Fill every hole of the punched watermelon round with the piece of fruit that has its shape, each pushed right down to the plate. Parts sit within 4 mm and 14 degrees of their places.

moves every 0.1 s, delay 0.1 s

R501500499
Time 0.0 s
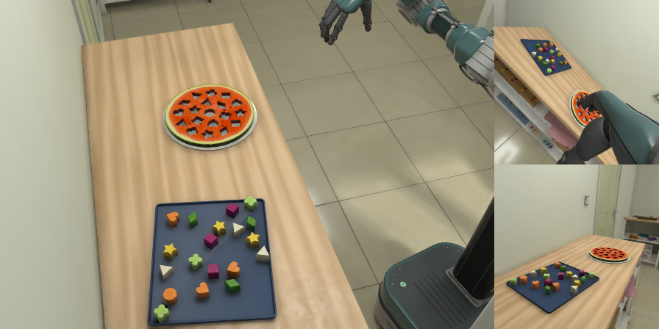C548 R565687535500600500411500455096t515488623i521606624m504606625r487607622l472604602e624697587

hold
Ri501500500r500489501l500498501
R501499499i502500500m501500500r500458494l502476507
Rm502500500r502436467l506446496
Rm502500500r503447447l507438468
Ri501500500r502475452l504461454
Rl501487464
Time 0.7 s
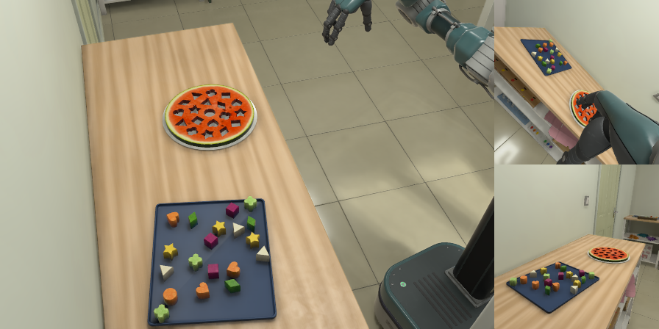C548 R565687535500600500411500455096t515488623i523606624m506606625r490540582l478542588e624697587

Rl501500485
Rr500500498l501500497
Rl501500498 B503500500
B511500500
Rl500500498 B522500500
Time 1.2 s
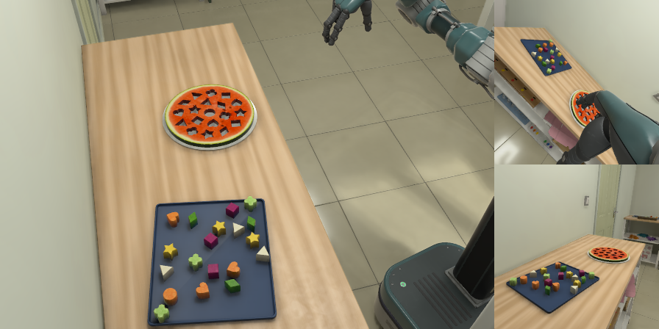C548 R565687535500600499411499455096t515488623i524605624m506606625r490540567l479539562e623697586

Rl500500498 B533500501
R497501497 B543500501
B550500501
B555500501
B557500501
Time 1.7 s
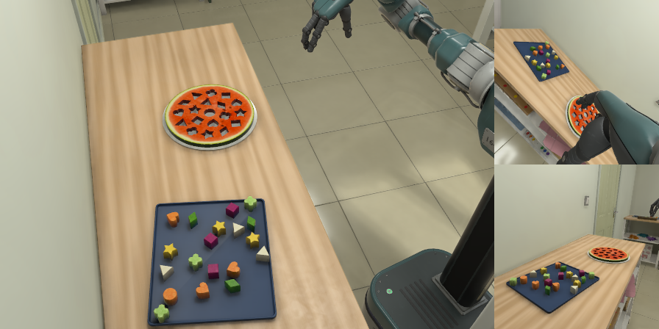C548 R546687525500600500411500454096t515488623i524605624m506606625r490540567l478539560e602697575

B558500501
B557500501
B553500501
B548500500
B540500500
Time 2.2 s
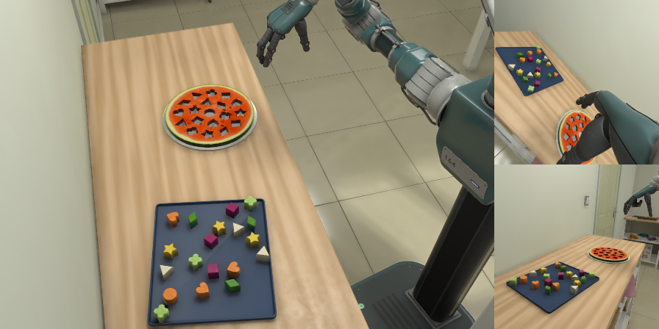C548 R518687510500600500411500454096t515488623i524605624m506606625r490540567l478539560e575697561

B531500500
B521500501
B510500500
hold
hold
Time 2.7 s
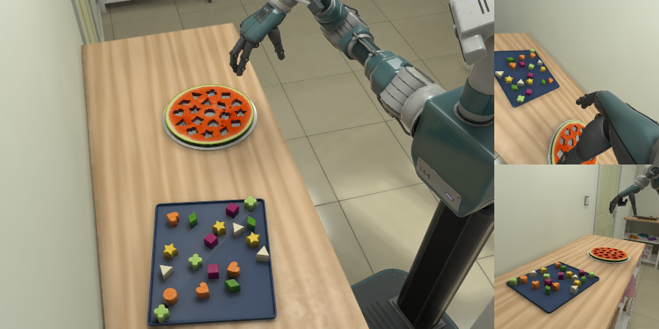C548 R508687504500600500411500454096t515488623i524605624m506606625r490540567l478539560e567697557

B501500500
R499501498
Re506498501
Re510495502
Re513493503
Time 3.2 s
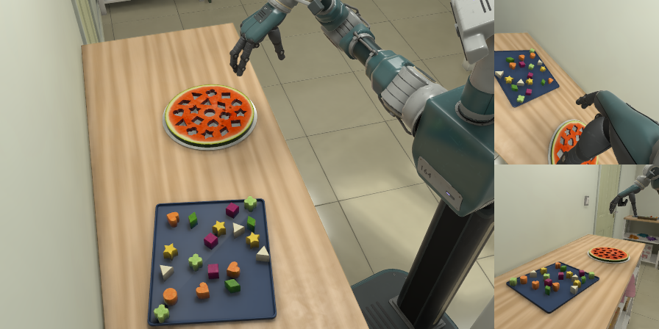C548 R507687504500600499411500454096t515488623i524605624m506606625r490540567l478539560e568696557

Re514492503
Re514491502
Re515490502
Re515490502
Re514490502
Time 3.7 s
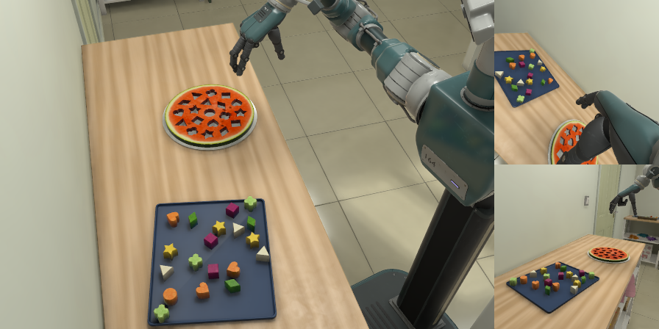C548 R508687504500600500411500454096t515488623i524605624m506606625r490540567l478539560e575690558

Re511491501
R501499499e509493500
Re507494500
R500499499
hold
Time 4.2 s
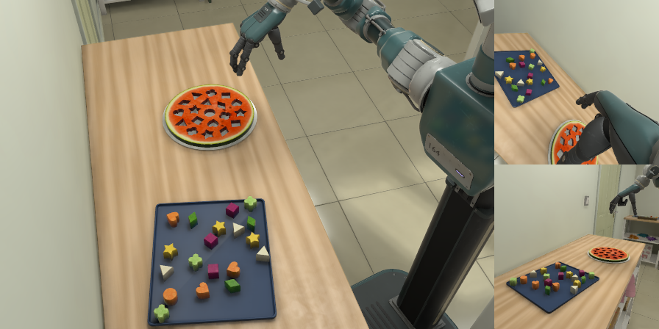C548 R508687504500600500411500454096t515488623i524605624m506606625r490540567l478539560e579687559

hold
hold
R500502497t500504501i500493501m500496500
R500505494t500510501i500487501m500490500e497506498
R498510489500499500500t500511501i500486501m500488500e495509497
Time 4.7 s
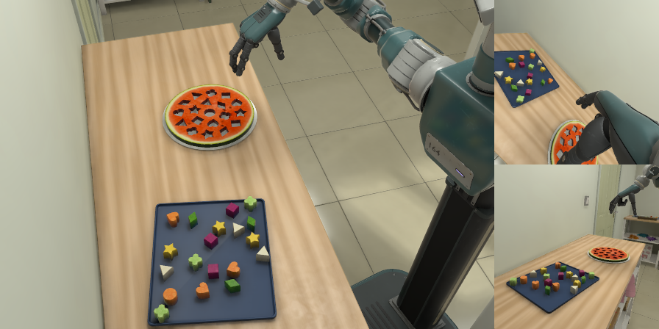C548 R508688504500600500411500454096t515490624i524601625m506604625r490540567l478539560e578687558

R496513484500498500500t500512500i500488500m500488500e492509496
R494519479500496500500t500512500i500489500m500488500e492509496
R494523476500494500500t500513500i500489500m500488500e491510495
R493526473500493500500t500514500i500489500m500488500e493505497
R492527471500492501500t500512500i500488500m500488500
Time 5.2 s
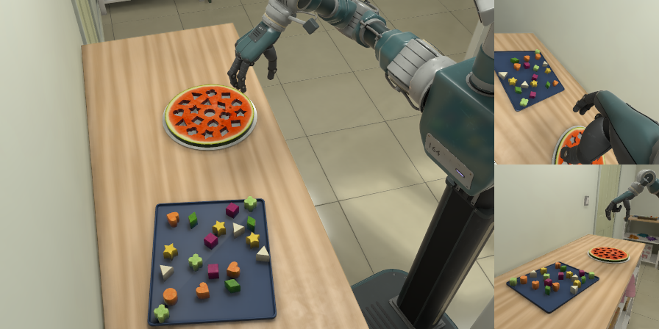C548 R505697494500600500415500448059t515509624i524581626m506585625r490540567l478539560e573691556

R492527471500492501500t500510500i500490500m500488500
R493527472500492500500t500509500i500494500m500493500
R492528472500492500500t500502500i500497500m500495500
R492528472499492500500t500503500m500497500e485494496
R492527472499492501500i500497499l501500499e484492496
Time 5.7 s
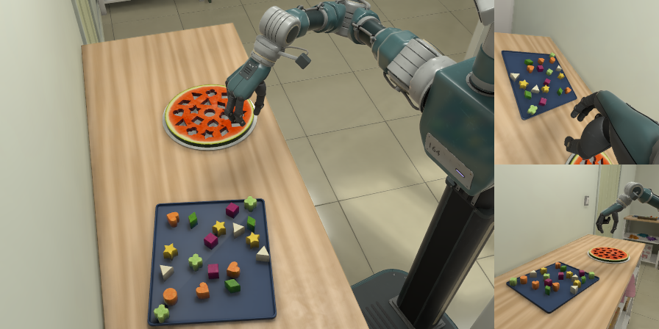C548 R500713479500600500424500435034t515522624i524570626m506572625r490540567l478539560e566686555

R492527472500492501500t501511497i499494498m500494498r500501498l501500498e481485496
R493528472500492500500t500501500i500499500m500499500r500500499l500500499
R492528472500492500500i500502500
R493529472499492501500t499496501i501504501r500500501
R493529472499492501500
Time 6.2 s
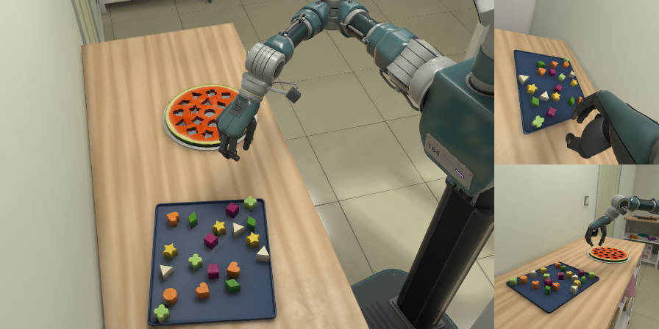C548 R496726466501600500433501426027t515526624i523568625m506568625r490540565l478539559e556677552

R493528474500493500500e468468480
R494526476500494500500e467466476
R495523481499496501500e473471477
R497520486499498501500
R499514491
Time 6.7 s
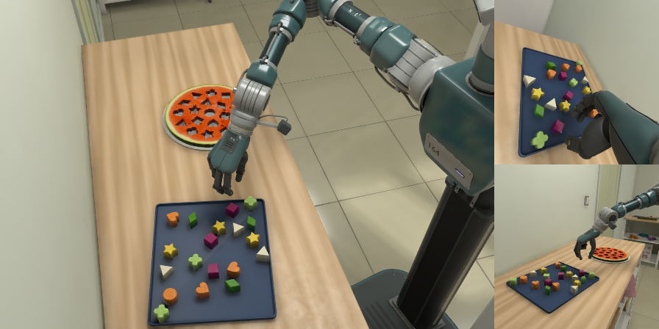C548 R491742452500600500443500418030t515524624i524570625m506569625r490540566l478539559e536659539

R501509495e491494490
R501504498
hold
R502500499
hold
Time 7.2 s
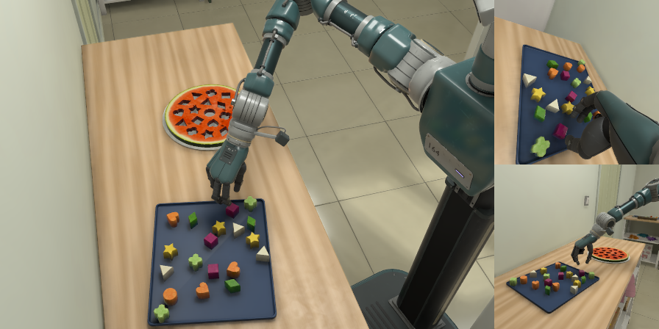C548 R491746451500600499443499418030t515524624i524570625m506569625r490540566l478539559e534657536

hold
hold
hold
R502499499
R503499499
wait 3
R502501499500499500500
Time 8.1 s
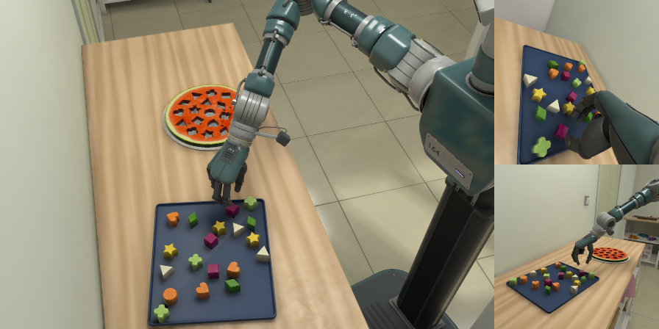C548 R491745451500600499443499418030t515524624i524570625m506569625r490540566l478539559e534657536

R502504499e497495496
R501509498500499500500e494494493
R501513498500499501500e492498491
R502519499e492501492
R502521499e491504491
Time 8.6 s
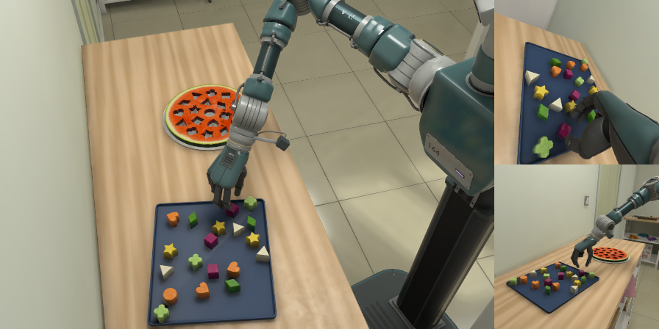C548 R492751450500600499445499417030t515524624i524570625m506569625r490540566l478539559e531656533

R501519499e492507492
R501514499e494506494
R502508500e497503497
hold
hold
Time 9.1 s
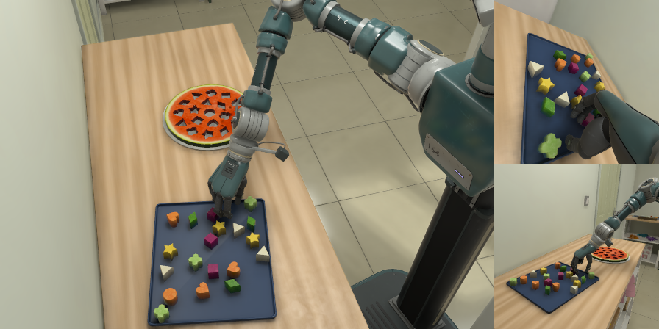C548 R492758450500600499445499417030t515524624i524570625m506569625r490540566l478539559e528658530

R501496499
R501492499e500490498
R502488499e500485496
R502487500e501483496
R502489500
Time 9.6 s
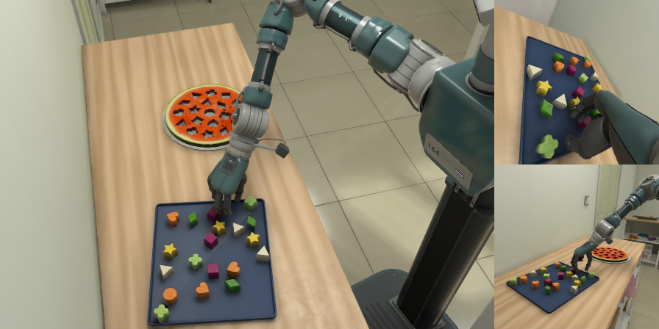C548 R492754450500600499445499417030t515524624i524570625m506569625r490540566l478539559e529653530

R501491500
hold
hold
hold
R497497497
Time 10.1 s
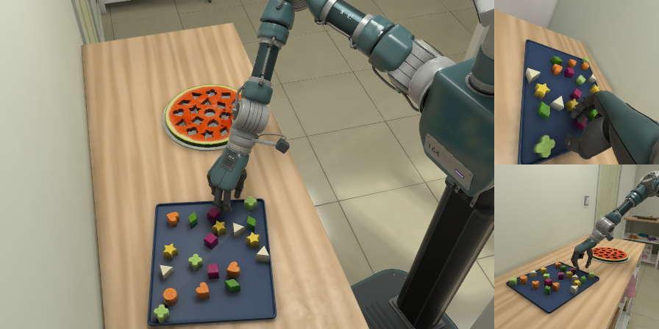C548 R491751450500600499445499417030t515524624i524570625m506569625r490540566l478539559e529651529

R491495495
R482496492
R477499490
R480502492
R487503494
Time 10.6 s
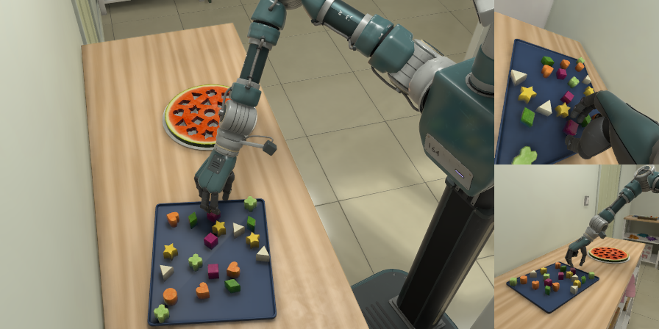C548 R482751447500600499445499416030t515524624i524570625m506569625r490540566l478539559e523643517

R495502498500500500500
hold
hold
hold
R501503499
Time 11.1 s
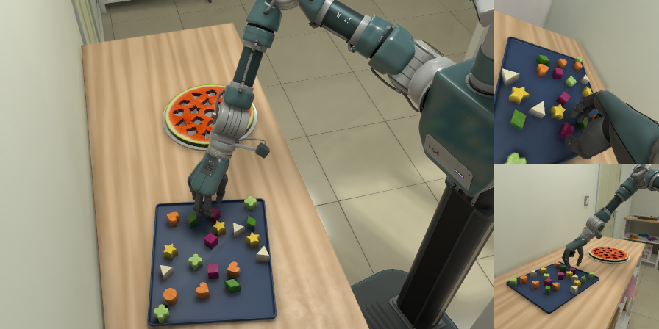C548 R480751447500600499445499416030t515524624i524570625m506569625r490540566l478539559e522642514

R501507499
R501511500
R502513500
R502512500500501500500
R501509500
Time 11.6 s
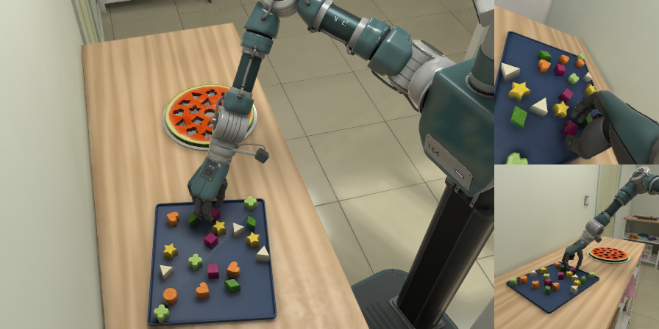C548 R480756447500600499445500417030t515524624i524570625m506569625r490540566l478539559e521647516

hold
hold
hold
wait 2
Rt500504500i500495500m500495500
hold
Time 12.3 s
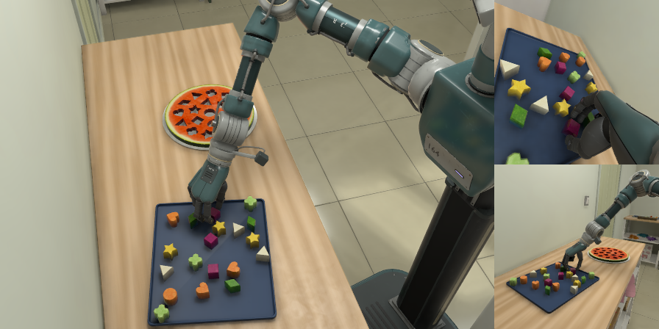C548 R480758447500600499444499417029t515525624i524569625m506568625r490540566l478539559e521651517

Rt500504500i500495500m500495500
Rt500504500i500495500m500495500
Rt500499500i500495500m500495500
Rt500501500i500499500m500499500
Rt501506499i499499499m500498499r500500499
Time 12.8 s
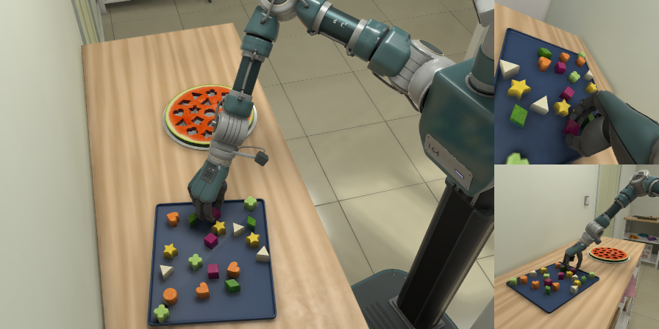C548 R480758447500600499444499417022t515526624i524562626m506562626r490540566l478539559e521651517

Rt501512497i499498499m500498498r500500497l501501498
Rt501513497i499496499m500496498
R502500499t501511497r500500497l501501497
Ri499493498m500493497r500500497
Rl501500498
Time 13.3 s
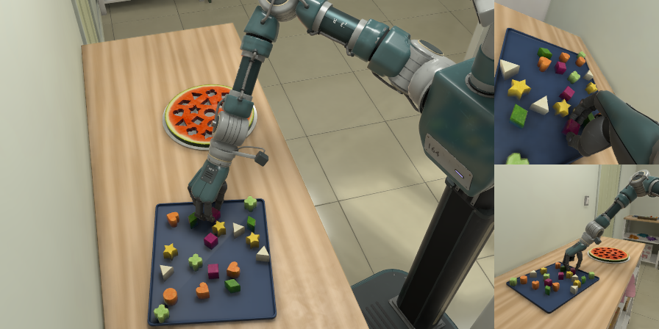C548 R480758447500600499444499417019t515529624i524564626m506563625r490540562l479540556e521651517

Rr500500497l500500498
hold
R502496500m500495498r500501497l500500498
R502490500
R502481501t500511497r500501497l500501498
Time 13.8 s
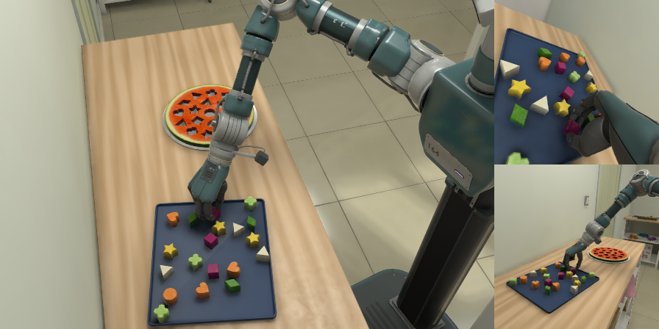C548 R480756447500600499444499417019t515529624i524563625m507562625r490541559l479540553e521649517

R502472505
R503470518500503501500
R502476537501507501500r500501499l500501499
R504486551501511500500
R503492554500513500500
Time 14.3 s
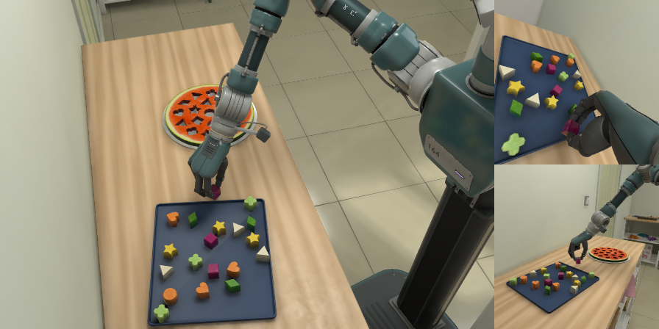C548 R480744458499600499439499421019t515529624i524563625m507563625r490541557l478541552e527635517

R504497554500513499500r499501499
R504498553501513499500
R503498553501514500500
R504500554501514500500
R504500555501514500500
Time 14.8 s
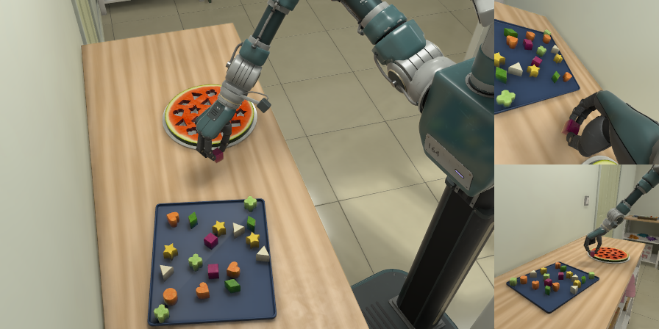C548 R482743489500600499420499440019t515529624i524563625m507563625r489542556l478542551e544630533

R503499554501514500500
R504499553500514500500
R504499553501513500500
R504500552501513500500
R503500552501514500500
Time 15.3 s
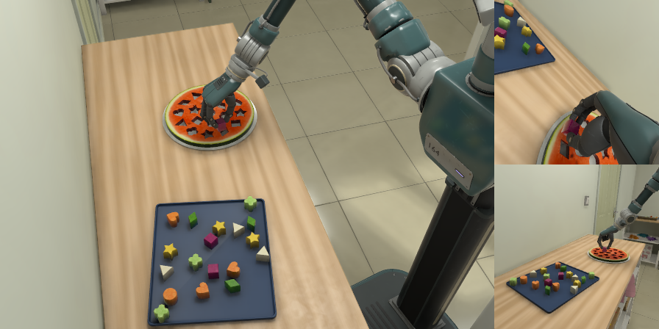C548 R483743518500600499408500462019t515529624i524563625m507563625r489542556l478542551e550626535

R503499553500514500500
R503499553500513500500
R504500552501513500500
R504502552501514500500e492507500
R503504549500512500500e490511501
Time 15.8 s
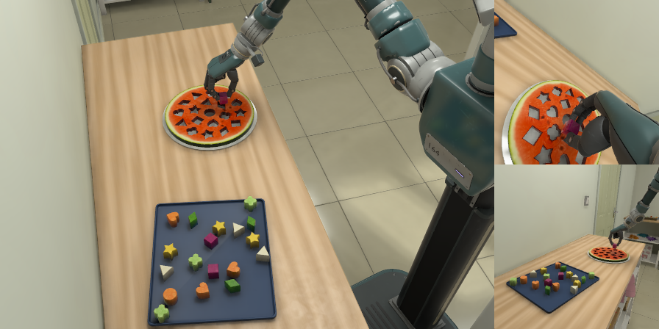C548 R484744547501600499401500486019t515529624i524563625m507563625r489542556l478542551e548626534

R503507543500509500500t502511498i500495499r500501500e490515503
R503509532501506501500e493517506
R502510519e496516507
R502507508e497512506
R502503502500500500500e498507503
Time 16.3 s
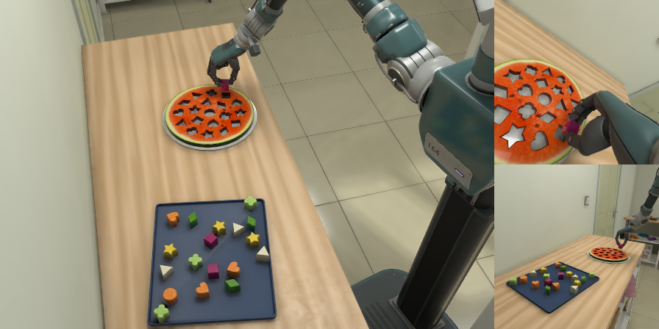C548 R484749562500600499400500496019t516529624i524563626m507563625r490543556l478542551e546632536

hold
hold
hold
R501503498500499500500
R501507498500498499500
R502510498
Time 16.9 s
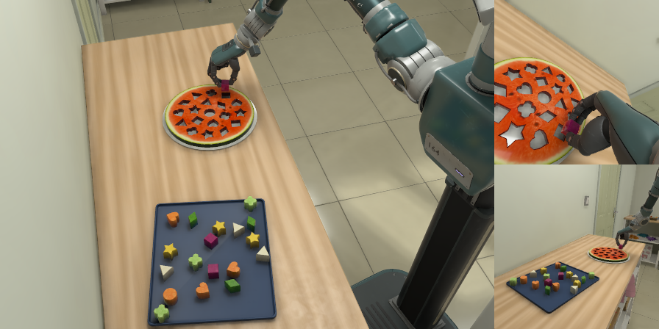C548 R484750562501600499400501495019t516529624i524563626m507563625r490543556l478542551e545634537

R502512498
R502511499
R502510500
R501509499
R501509499
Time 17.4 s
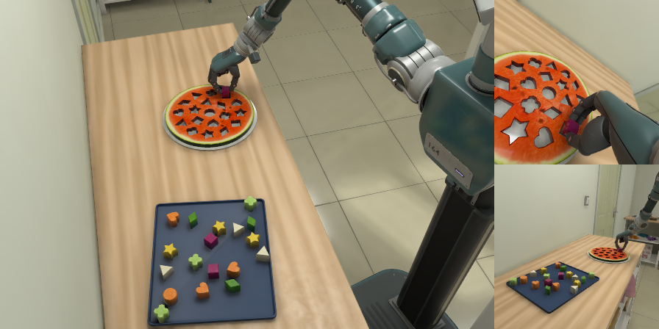C548 R485756562502600499400501494019t516529624i524563626m507563625r490543556l478542551e545638539

R502508499
R502507499
R502504499
R502504499
hold
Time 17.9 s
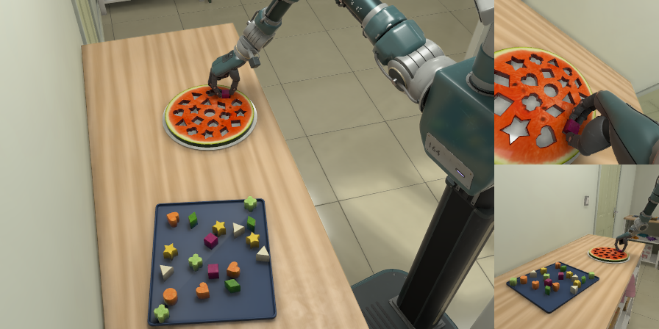C548 R484758562501600499400501494019t515529624i524563625m507562625r490543556l478542551e546641541

hold
R502502499t501508498i499496499m499497500
Rt500503500i500499500m500499500
R502501499t500499500i500501500m500501500
R502500499t500499500
Rt500499500i500502500m500502500
Rt500498500i500503500m500503500
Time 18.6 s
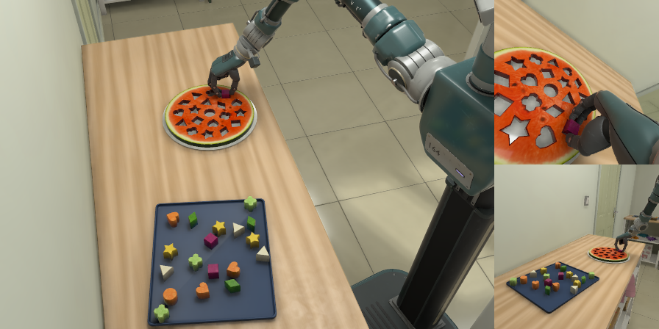C548 R484758562501600499400501494022t515527625i524564626m507564625r490543556l478542551e546641541

Rt500495500i500507500m500506500r500499501l500499501
R502498499r500500503l500500503
R502492499t500498500r500499504l500499504
R502486497i499501500r500499503l501497504
R503478488500499500500m500501500r500498506l501498504
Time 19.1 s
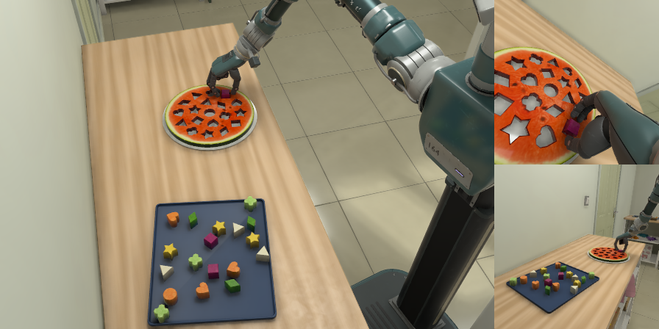C548 R485757562501600499400501494033t515522625i524571626m507570625r490542559l478541554e546638539

R505474478500497500500
R508479464500493500500r500499505e506478491
R511487452500490500500r500500502l501500502e509483496
R512494447500488500500e511490501
R512497446500487500500r500500501e511495504
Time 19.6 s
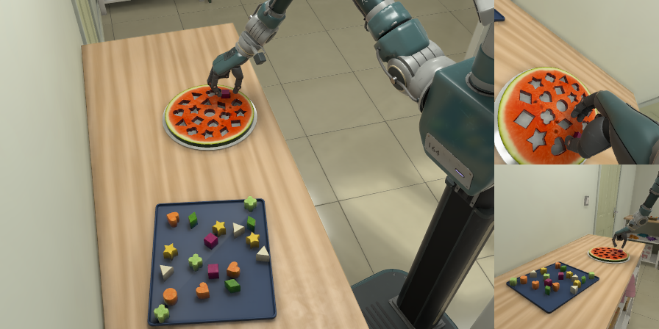C548 R487747547501600499401501485033t515523625i523571626m507570625r490540565l478539558e549628536

R511499446499487500500e511501508
R511500445499487500500e511506511
R512501445500487500500e502505504
R512501444500487500500e485497488
R512502442500486500500e473491476
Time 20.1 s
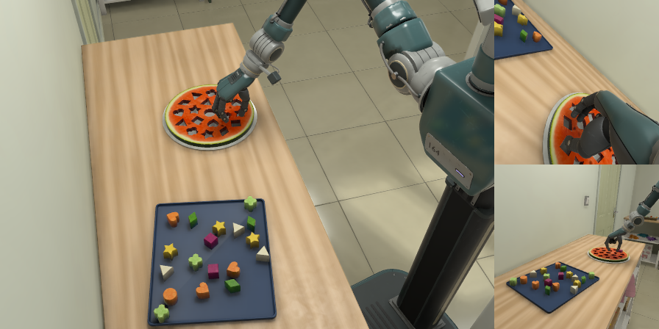C548 R492746517501600499408500460033t515523625i523571626m507571625r490540566l479539559e553626537

R511502441500486500500e473494476
R511502443499487500500e475497476
R512501445499487500500e476498474
R512500445499487501500e476498471
R511500444499487501500e476499468
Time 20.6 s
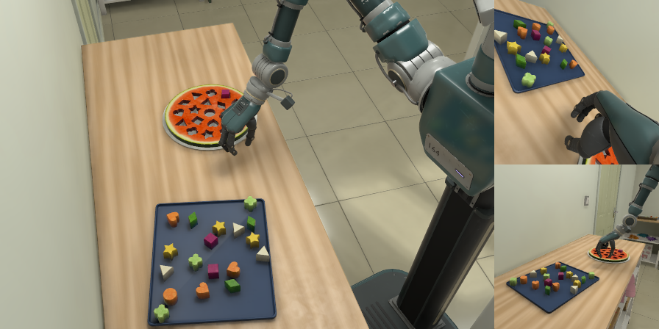C548 R497747487501600499421500439033t515523625i523571626m507571625r490540566l479539559e538621519

R511502445500487500500e478502470
R511503446500488500500e481506475
R510505451499490500500e482509478
R509507459499492500500e483510480
R507508472e486511486
